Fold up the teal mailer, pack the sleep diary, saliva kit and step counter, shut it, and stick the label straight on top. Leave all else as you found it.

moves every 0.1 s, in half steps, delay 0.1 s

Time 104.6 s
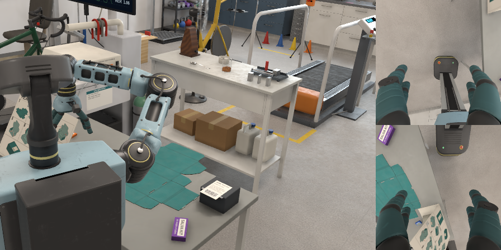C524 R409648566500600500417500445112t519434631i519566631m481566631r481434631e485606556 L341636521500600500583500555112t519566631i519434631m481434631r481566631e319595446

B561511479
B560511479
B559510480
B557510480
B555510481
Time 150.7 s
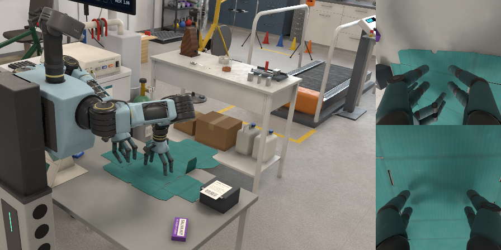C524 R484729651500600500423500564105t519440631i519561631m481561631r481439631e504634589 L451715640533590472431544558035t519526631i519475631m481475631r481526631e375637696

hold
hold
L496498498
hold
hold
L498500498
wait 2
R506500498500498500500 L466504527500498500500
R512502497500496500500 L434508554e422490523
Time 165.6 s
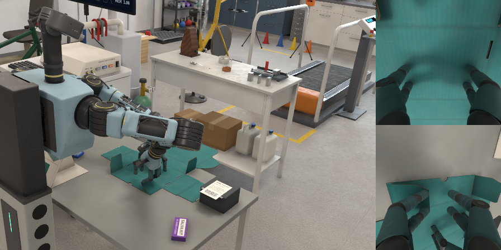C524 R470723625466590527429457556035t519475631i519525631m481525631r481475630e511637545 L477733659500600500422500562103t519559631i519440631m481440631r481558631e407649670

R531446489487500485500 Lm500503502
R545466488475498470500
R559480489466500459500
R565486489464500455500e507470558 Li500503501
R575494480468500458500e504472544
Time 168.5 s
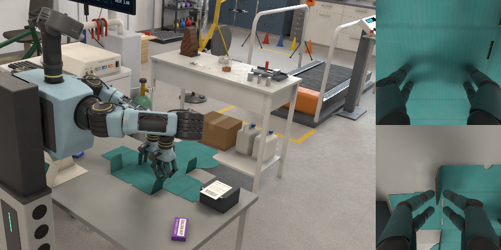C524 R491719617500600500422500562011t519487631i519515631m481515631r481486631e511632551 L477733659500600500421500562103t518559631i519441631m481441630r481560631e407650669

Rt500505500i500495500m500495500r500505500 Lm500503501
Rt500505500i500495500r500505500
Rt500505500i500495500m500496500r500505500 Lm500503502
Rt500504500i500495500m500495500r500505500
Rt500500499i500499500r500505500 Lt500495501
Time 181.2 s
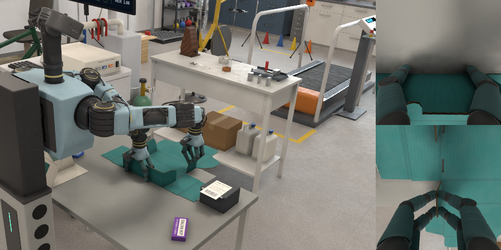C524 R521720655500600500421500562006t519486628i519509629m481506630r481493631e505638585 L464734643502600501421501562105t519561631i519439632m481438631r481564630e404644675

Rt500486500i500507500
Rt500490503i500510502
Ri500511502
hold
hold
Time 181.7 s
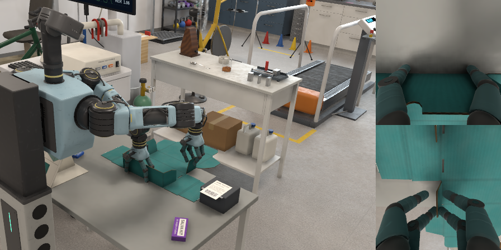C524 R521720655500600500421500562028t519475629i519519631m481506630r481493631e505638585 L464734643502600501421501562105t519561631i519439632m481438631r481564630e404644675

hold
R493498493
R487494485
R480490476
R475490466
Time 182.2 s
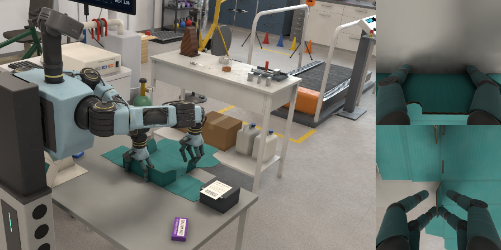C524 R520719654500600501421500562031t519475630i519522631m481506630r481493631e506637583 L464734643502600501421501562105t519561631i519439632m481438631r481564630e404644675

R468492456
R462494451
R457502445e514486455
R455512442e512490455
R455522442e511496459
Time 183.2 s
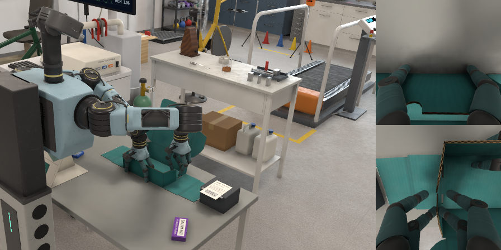C524 R505723634501600501421500561031t519475630i519523631m481506630r481493631e511634565 L464734643502600501421501562106t519561631i519439632m481438631r481564630e404644675

R489522483
R493514489
R495508492
hold
hold
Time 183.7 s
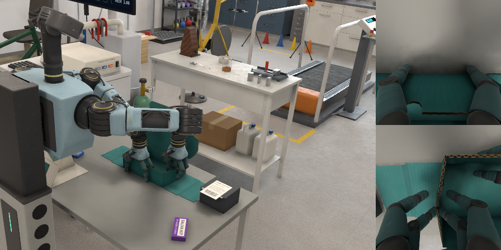C524 R504725633501600501421500561031t519475630i519522631m481506630r481493631e511634565 L464734642502600501422501562106t519561631i519439632m481438631r481564630e404644675

Rt500511502i500492500
Rt500514500i500486496
Rt500515499i500486496
Rt500518495i500486495
Rt500517495i500487494
Rt500514495i500487493
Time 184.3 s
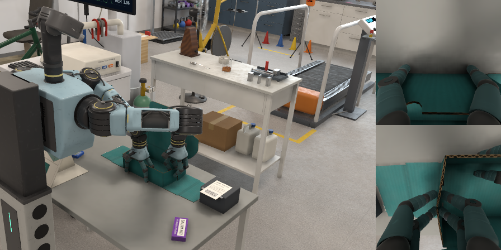C524 R504725633501600501421500562000t519495629i519509628m481506630r481493631e511634565 L464734642502600501422501562106t519561631i519439632m481438631r481564630e404644675

Rt500517492
Rt500519489
hold
Rt500507496
Rt500510493i500484492
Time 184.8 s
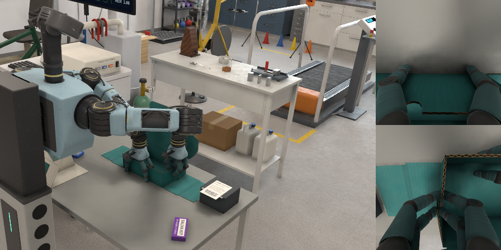C524 R504725633501600501421500562000t518498628i519511628m481506630r481493631e511634565 L464734642502600501422501562106t519561631i519439632m481438631r481564630e404644675

Rt500515490
Rt500520486i500485493
R498508494498500500500t500521485 L498518502r500497502
R497510492504500496500 L498510502t500501500i500499500m500500501r500498502
R495510492511500489500t501520484i500483492 L498498502t500502499i500498499m500499500r500499501
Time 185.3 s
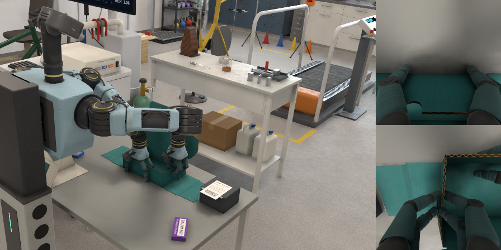C524 R504725633503600503421500561000t518500627i519513628m481506630r481493631e511634564 L464734642502600501422501562106t519561631i519439632m481438631r481563631e404644675

R495512492517500487500 L498474500t500503500i500497499m500498500r500500501
R495512492519500484500 L498452500
L498452498i500498499
R494510495506500496500 Li500498499
R496510496 L498490500
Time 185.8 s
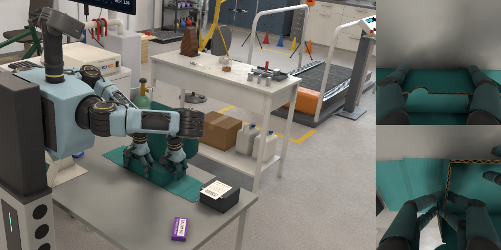C524 R504725632511598514421500561000t519503624i519516628m481506630r481493631e512634559 L464727642500600501421500562112t519564631i519436631m481436631r481564631e403640677

hold
Li500500501
hold
Li500501501
Li500501500
L498502502
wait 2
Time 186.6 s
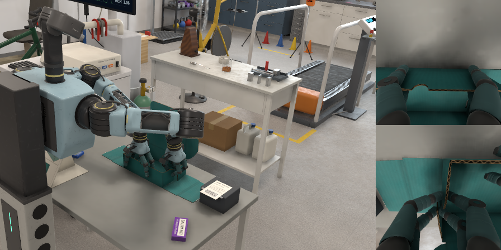C524 R504725632510598514421500561000t519503624i519516628m481506630r481493631e512634559 L464727643500600500421500562112t519564631i519436631m481436631r481564631e403640677

L498500500
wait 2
L498458500t500489500i500512500m500512500r500488500
L494418502500504500500m500513500e489452517
L483402517500520500500t500489500i500512500m500512500r500489500e476440528
L469418537500540500500t500490499i500511499m500511499r500490499
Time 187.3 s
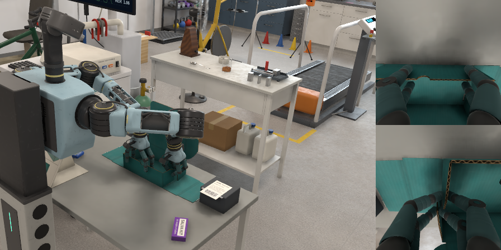C524 R504725632510598514421500561000t519503624i519516628m481506630r481493631e512635559 L463717643500600501424500564090t519553632i519447631m481447631r481553632e401634679

L458446554500558502500t500490500i500511500m500512500r500489500
R494510499 L451470562500568502500t500489500i500512500m500512500r500489500
R486510505e499498518 L447484567500572502500t500488500i500512500m500513500r500488500
R479510510 L447490567500574502500t500489500i500512500m500512500r500489500
R479510512 L447492569500574502500t500489500i500512500m500512500r500489500
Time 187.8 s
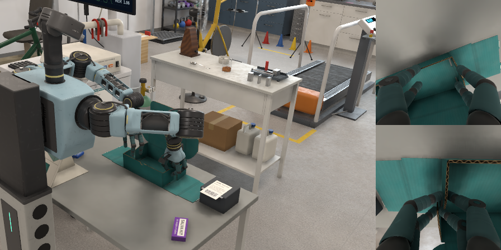C524 R502725633510599514421500561000t519503624i519516629m481506630r481493631e512634560 L452709658500600501468500595055t519536631i519464631m481465631r481537631e389629689

R485510507 L449496568500574502500t500488500i500512500m500511500r500488500
R490510503 L451500568500574500500t500497499i500505499m500505499r500495499e442498529
L455504568500574500500t500488497i500518496m500518496r500482496e444494525
L458510570500574500500t500496499i500504499m500504499r500495499
L460514572500574502500t500488497i500516496m500515496r500484496
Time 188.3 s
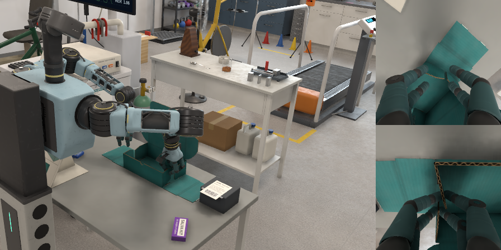C524 R501725634510599514421500561000t519503624i519516629m481505630r481493631e511634562 L443709671501600500517500598028t519523630i519479629m481480629r481522630e375628696

L460520572500574502500t500502502i500495502m500495502r500503502
L462528569500572500500
L470558553502556500500t500506502
L479586534502536500500e496536502
L489588515t500501500r500502500
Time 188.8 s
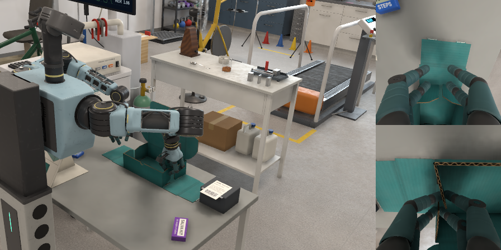C524 R501725634510599514421500561000t519503624i519516629m481505630r481493631e511634562 L436721684500600500561500580035t519526631i519475631m481475631r481524631e367633699

Rt500501501 L494570504
Rt500501502 L498544500
Rt499502502 L500526498
Rt500507500i500483493
R498508498500500500500t500512495
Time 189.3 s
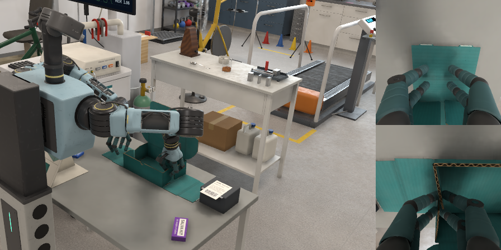C524 R501725634511598514421500561000t518499629i519512628m481505630r481493631e511635562 L435729685500600500561500579035t519526631i519475631m481475631r481525631e369637698

Rt501516491
hold
hold
hold
L514514495500504500500
L525528490
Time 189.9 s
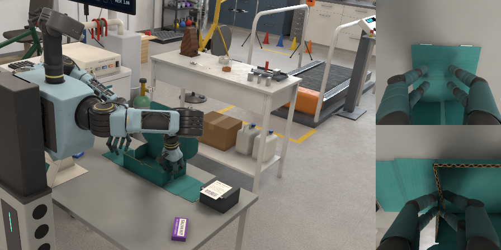C524 R501725634511598514421500562000t518501628i519514629m481505630r481493631e511635561 L436729685500600500561499579035t519526631i519475631m481475631r481525631e370638698

L525534490500504500500
R496504500498500498500 L513528493
R492486503493500493500 L504516498
R487460509487500485500
R476424520478500476500e491456561 Lr500501500
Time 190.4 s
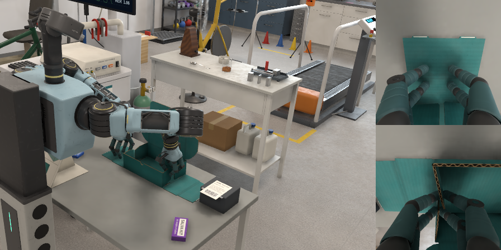C524 R500723634514598511421505561000t519500629i519514629m481506630r481493631e511634564 L439733683500600500563500577035t519525631i519474631m481474631r481525631e374640696

R464398529471500468500e481442588
R451384540467500461500e467436613 Li500501500
R440382549464500459500e449438631 Lr500502501
R431388558464500459500
R425400562467500461500
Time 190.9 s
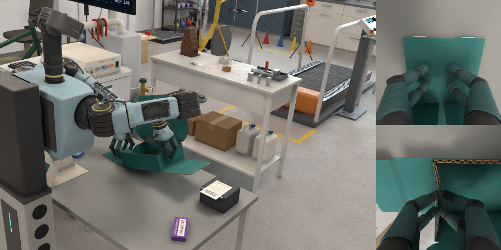C524 R493702640538592492426536557000t519500629i519514629m481506630r481493631e504621586 L439733683500600500563500577035t519525631i519474631m481474631r481524631e374640696

R431422558471500466500
R444446545480500476500 Lt500501500r500503501
R483486513493500493500
R522524480509500511500 Li500502501m500501501
R554564453522500528500
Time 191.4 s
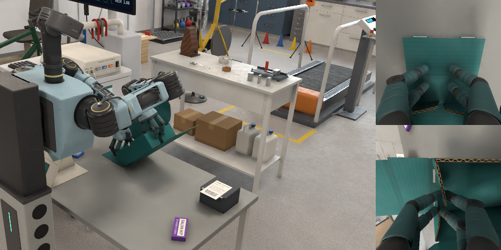C524 R484691648553582479434555551000t519501628i519514629m481506631r481493631e494618599 L439733683500600500563500577035t519525631i519474631m481474631r481525631e374640696

R567588442531500538500e584528375 L500508498t500501501
R567606442536500543500 L498472500498496500500r500503501
R560614449536500543500 L494434504496486498500m500500501r500503501
R549612456533500539500 L483414515490466497500i500499500r500501500
R535600463531500534500 L472422522482444498500m500499500r500499500e443464517
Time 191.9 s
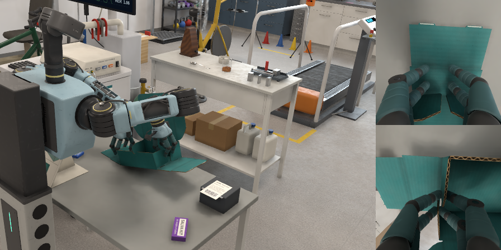C524 R497711639528596499423524559000t520501628i519515629m481506631r481493631e510628573 L439727684500600498560501580034t519526632i519476632m481475632r481527632e370637698

R522580472524500526500 L464444529476430498500t500499499m500500499r500498499e437480513
R515562485518500519500 L463462533474424498500
R509540491511500511500 L463476535474424498500
R506524496507500507500 L463484537474424498500
L463490537474424498500
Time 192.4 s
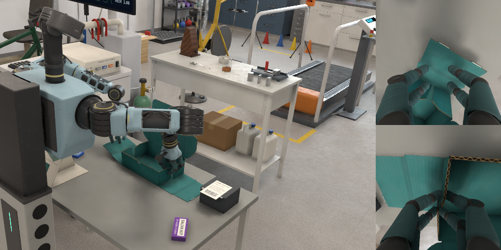C524 R500725634512598514421501561000t519501628i519514629m481506630r481493631e511634562 L431716691509598482507518598035t519525631i519474631m481475631r481525631e355635700

L463498537474424498500e434508499
L463506537474424498500e438506497
L463512535474424498500
L461516535474424498500
L461518535474426498500
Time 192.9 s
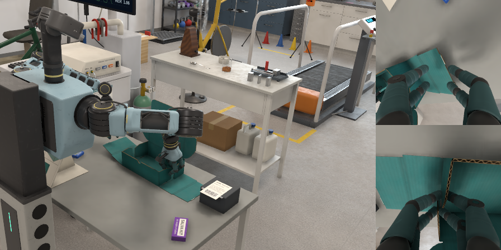C524 R500725634511598515421499561000t519502628i519515629m481506630r481493631e512635561 L424717698523593473459535584035t519525631i519474631m481475631r481525631e341637699

L468514531480440500500
L476512522484456499500
L487506513492472499500
hold
L498500502498494500500
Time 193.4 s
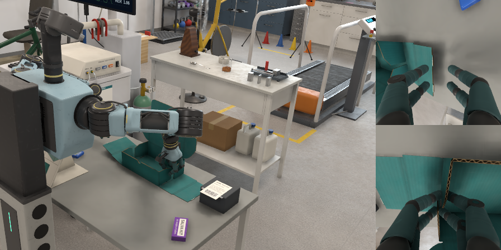C524 R500725634511598515421500561000t519502628i519515629m481506630r481493631e512635561 L418719703535589472432545557035t519525631i519474631m481475631r481525631e333639698

hold
hold
L502500498
hold
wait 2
L504500498
